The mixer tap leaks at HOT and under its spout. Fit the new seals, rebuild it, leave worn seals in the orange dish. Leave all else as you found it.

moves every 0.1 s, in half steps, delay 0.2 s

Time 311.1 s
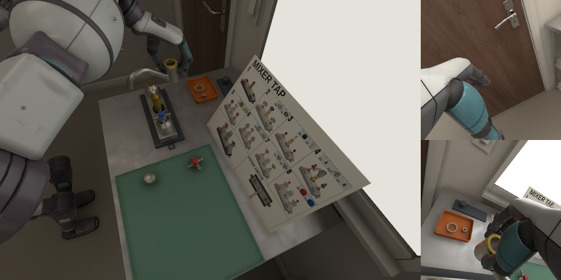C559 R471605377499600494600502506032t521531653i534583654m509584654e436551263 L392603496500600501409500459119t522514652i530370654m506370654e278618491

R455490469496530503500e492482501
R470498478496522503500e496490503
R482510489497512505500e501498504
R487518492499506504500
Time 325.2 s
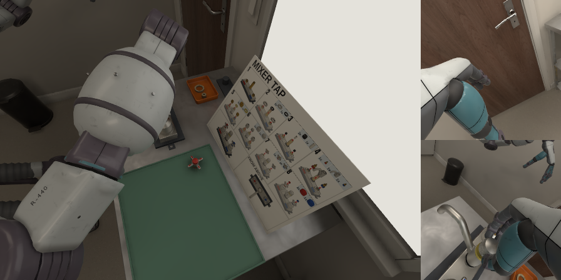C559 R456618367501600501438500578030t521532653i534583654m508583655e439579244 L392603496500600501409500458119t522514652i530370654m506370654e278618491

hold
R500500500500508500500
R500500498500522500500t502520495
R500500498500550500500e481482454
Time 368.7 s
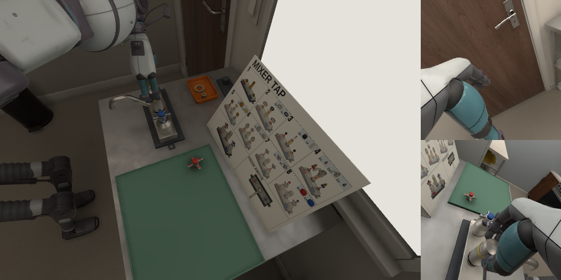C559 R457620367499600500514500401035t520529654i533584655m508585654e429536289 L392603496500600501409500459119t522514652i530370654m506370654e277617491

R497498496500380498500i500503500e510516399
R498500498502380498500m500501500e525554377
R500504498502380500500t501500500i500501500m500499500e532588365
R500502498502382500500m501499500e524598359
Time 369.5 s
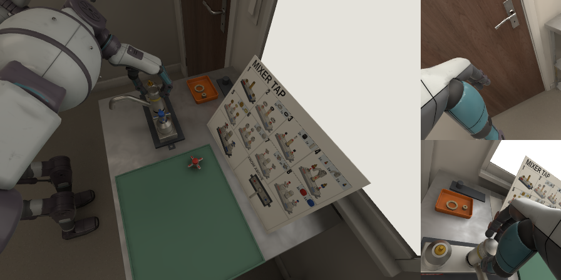C559 R456620367499600498599501510042t520526653i534589655m509589654e434552250 L392603496500600501409500459119t522514652i530370654m506370654e277617491

R502502500504410501500
R502500500504416501500e493542453
R502500498502420502500
R500500498502422502500
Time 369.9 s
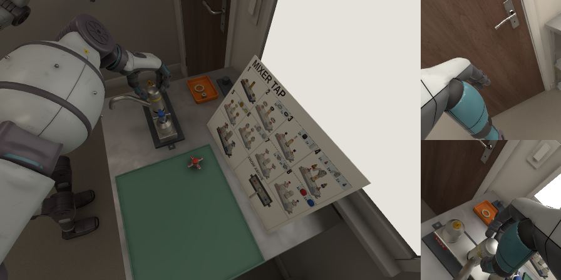C559 R456620367501600498564501577041t521527653i534589655m509589654e431563231 L392603496500600501409500459119t522514652i530370654m506370654e277617491

R500500500502422502500e514564496
R502500502502422502500
R502502500501420504500
R500500500498420502500
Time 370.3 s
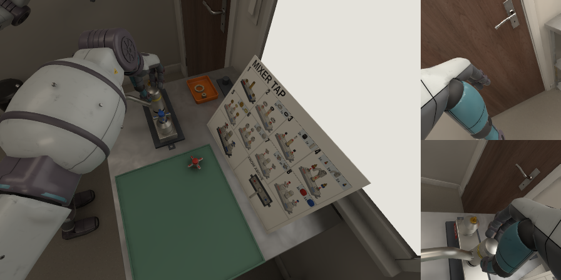C559 R456620366502600499521500598041t521527653i534589655m509589654e432570229 L392603496500600501409500458119t522514652i530370654m506370654e277617491

R498502502498414502500e528534560
R498502502498404502500
R498500502498412502500
R500502502498448502500e516514550
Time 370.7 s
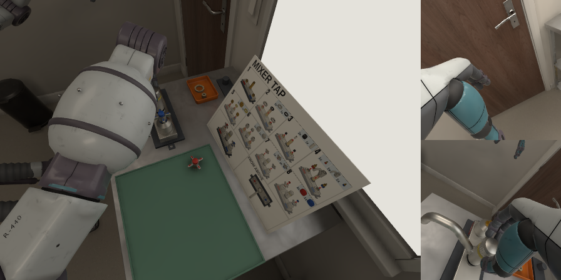C559 R456620366502600500458501591041t521527653i534589655m509589654e439582240 L392603496500600501409500458119t522514652i530370654m506370654e277617491

R500500502498482502500
hold
hold
R498500500500502500500t500501500i500498500m500499500
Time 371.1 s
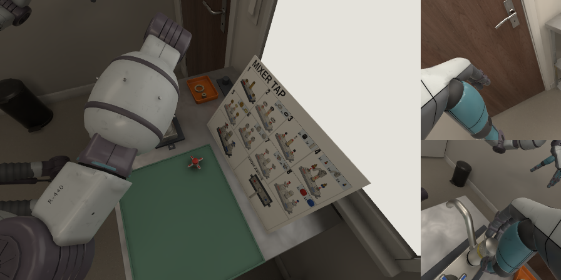C559 R456620366500600501431500572041t521527653i534589655m509589654e441583247 L392604496500600501409500459119t522514652i530370654m506370654e277617491

R500502502500504500500t500505500i500495500m500496500
R500500500500508500500i500494500m500495500
R500500500500518500500t500505500i500494500m500495500
R500500500500548500500t500501500i500499500m499500500e485484454
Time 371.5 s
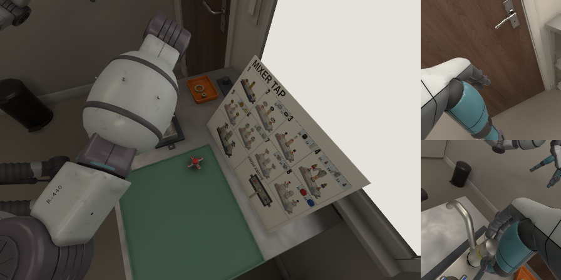C559 R456620366500600500433500574036t521529653i534585655m509586654e440583246 L392603496500600501409500459119t522514652i530370654m506370654e277617491

R500500500500578500500t501509498i500497499m500497499
R500498498502590500500t502517496i499493498m500494498
R498498498502588500500t503522494i498489497m500491497e472466440
R498498500504584499500
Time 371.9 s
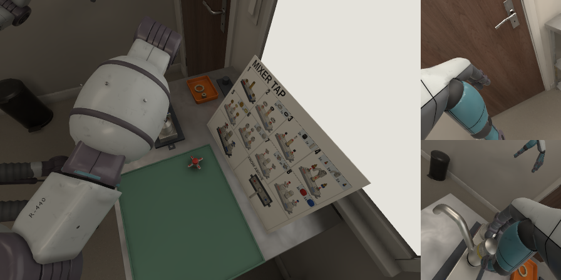C559 R456620366500600499465501594033t520531653i534584655m509585654e437579236 L392603496500600501409500459119t522514652i530370654m506370654e277617491

R498496500504582499500t504521495i498488497m499489497e477452467
R498496500502580500500
R500498500502580500500
R500498500502582498500e504496512
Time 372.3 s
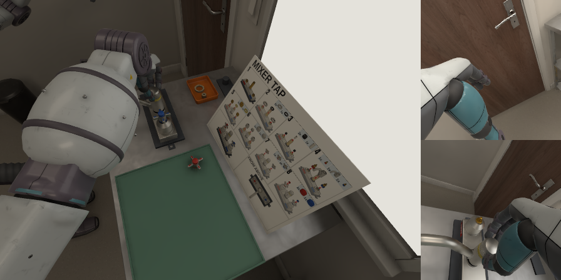C559 R456620366500600499523501597031t520532653i534583655m509584654e433571229 L392603496500600501409500459119t522514652i530370654m506370654e277617491

R500498500500586498500
R502498502500586500500
R502496502500570498500t509521495m500489496
R500500500500480500500e496504490
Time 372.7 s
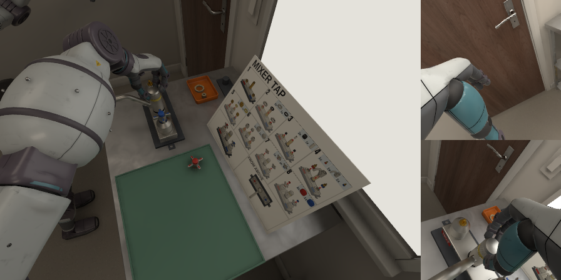C559 R455620367499600500566501575030t517533653i534583655m508584655e433570231 L392603496500600501409500458119t522514652i530370654m506370654e277617491

R498500500
hold
hold
hold
